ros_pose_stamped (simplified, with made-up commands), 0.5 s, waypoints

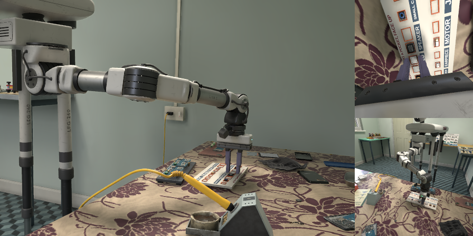R 717 388 31, 1 0 -100, -97 -24 -1, 23. Base. Camera 1211 -631 332, -58 81 -12, 81 59 4
pose: {position: {x: 0.7166, y: 0.3880, z: 0.0306}, orientation: {x: -0.788, y: 0.616, z: -0.002, w: 0.002}}
gripper: {position: 0.0228}
base: {forward: 0.0000, left: 0.0000, turn_left: 0.000}

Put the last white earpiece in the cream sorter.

pose: {position: {x: 0.6800, y: 0.3553, z: 0.0572}, orientation: {x: -0.798, y: 0.603, z: -0.001, w: 0.001}}
gripper: {position: 0.0142}
base: {forward: 0.0000, left: 0.0002, turn_left: 0.000}
